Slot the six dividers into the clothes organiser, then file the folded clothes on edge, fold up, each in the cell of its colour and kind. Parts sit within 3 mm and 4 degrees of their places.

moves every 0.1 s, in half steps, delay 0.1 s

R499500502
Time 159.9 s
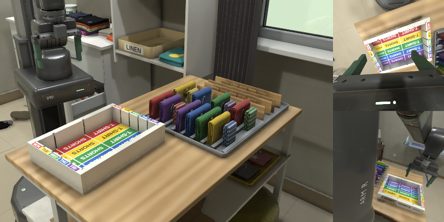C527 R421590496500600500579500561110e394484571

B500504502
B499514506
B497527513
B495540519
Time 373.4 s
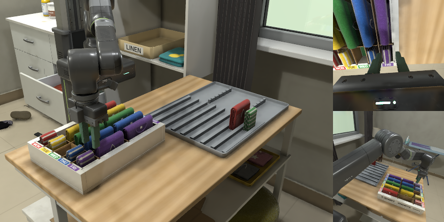C527 R451631451500600500579500438033e446544539

R588484559
R588490559500502500500
R590494560
R589496562
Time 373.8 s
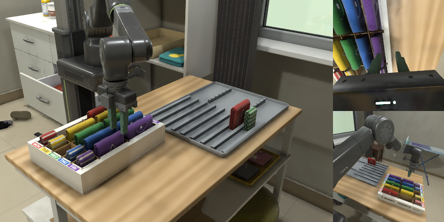C527 R470628464500600500578500437033e455533548

R589498562
R588498559
R588498559501502498500
R589498562
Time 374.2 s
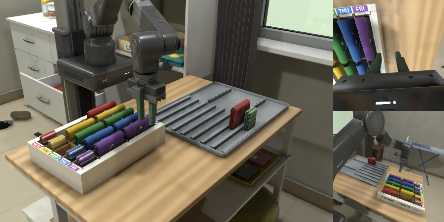C527 R490628477500600500578500437033e464528556

R589498562500502500500
R590498560
R588498559
R588498559
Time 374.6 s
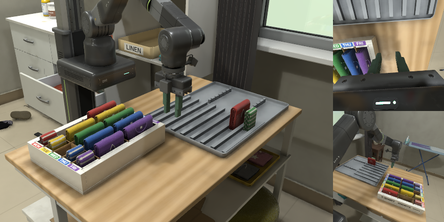C527 R509628490500600500577500436033e474525564

R588498559501502498500
R588498559
R588498559
R589500562500500500500
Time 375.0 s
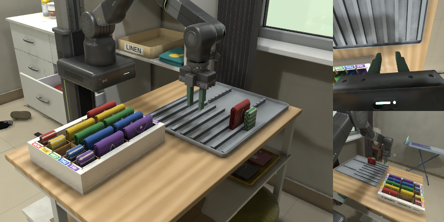C527 R528628503500600500576500436033e483525571

R589500562
R588498559500502500500
R586498559
R586498559
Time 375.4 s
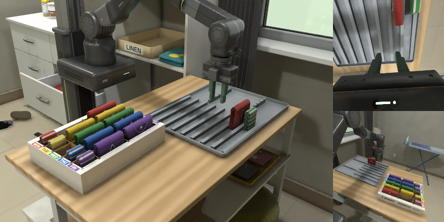C527 R548628516499600500576500435033e493528579

R586500559
R581502554
R563504542
R540504528
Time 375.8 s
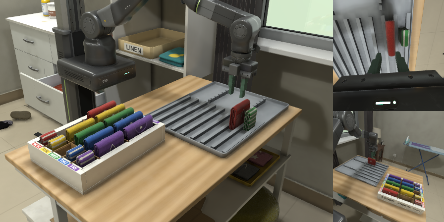C527 R566629529499600500576500435033e502533586

R518502514
hold
R498498499
hold
hold
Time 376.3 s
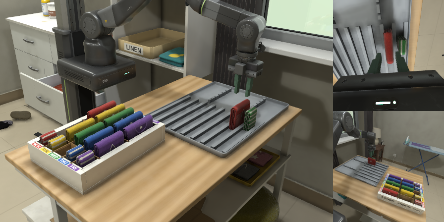C527 R570629531500600500576500435033e505536588

hold
hold
R496498498
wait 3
R497514501
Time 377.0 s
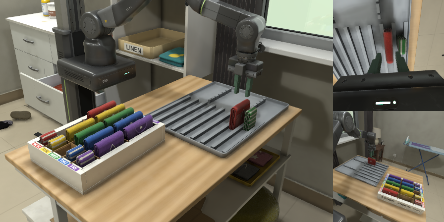C527 R570629531500600500576500435033e505536588

R500534500
R500554500
R497560501
R497548501
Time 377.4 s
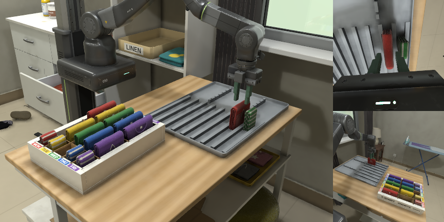C527 R570638531500600500576500435033e506540587

R497532501
R497514501
hold
hold
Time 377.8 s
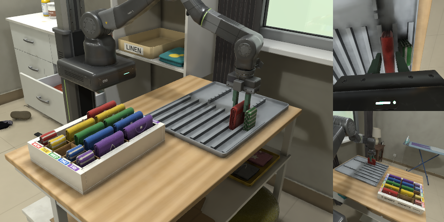C527 R570644531500600500576500435033e508543586

R498498499500500500478
hold
hold
R499498502
hold
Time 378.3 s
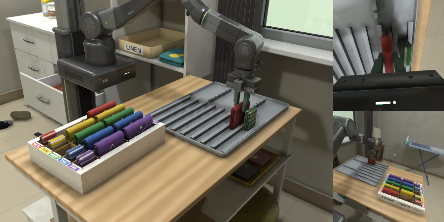C527 R570644531500600500576500435019e508543586

hold
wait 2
R497480501500500500495
R497456501
R497424501
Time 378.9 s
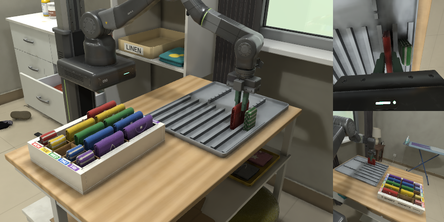C527 R570643531499600500576500435015e508543586

R496402500
R484396497
R466404492
R437430484
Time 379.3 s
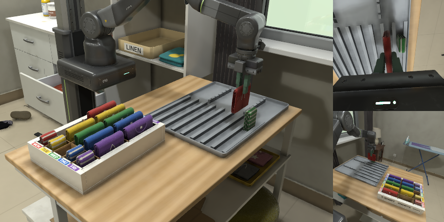C527 R569624531500600500576500435015e503533588

R411456479
R397476476
R394486474
R392494473500498500500
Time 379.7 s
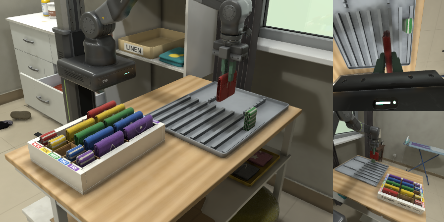C527 R555614527500600500576500435015e491520588

R393496476
R393496476
R394498474
R394498474
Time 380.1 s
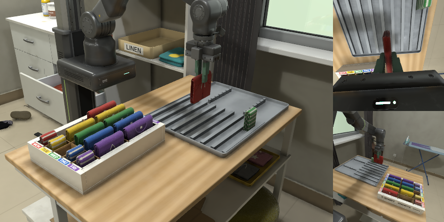C527 R529612520500600500576500436015e479511586

R394498474500498500500
R393498476
R393498476
R393498476
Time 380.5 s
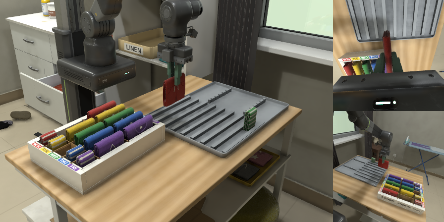C527 R505612514501600500577500436015e467505583

R393498476499498502500
R395498475
R395498475
R395498477
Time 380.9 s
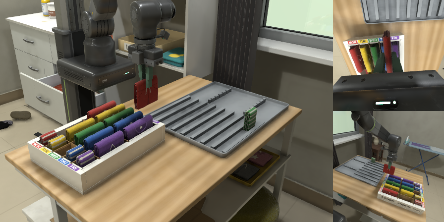C527 R482612508500600500578500437015e457502581

R395498477
R393498476500498500500
R393500476
R395500477
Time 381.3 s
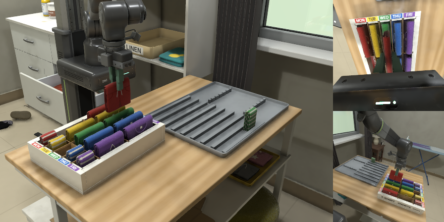C527 R459612502501600500578500437015e446501577

R397500477499500502500
R397502476
R403506478
R426512486
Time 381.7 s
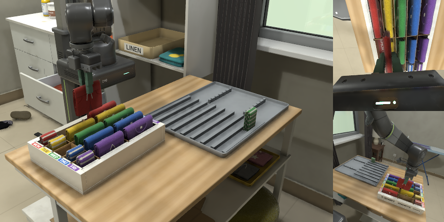C527 R436613496500600500578500438015e436502572

R452514490
R477508497499498502500
hold
hold
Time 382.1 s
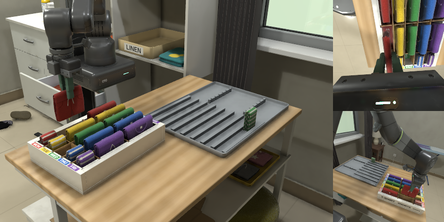C527 R424616493500600500579500438015e431504569

hold
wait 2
R501498503
R503498503
hold
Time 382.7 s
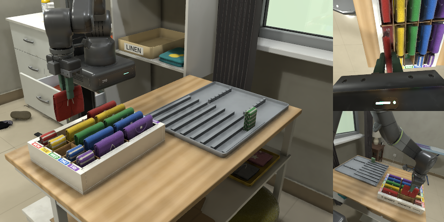C527 R424616493500600500579500438015e432504569

hold
hold
R499516502
R499538502
R501564503
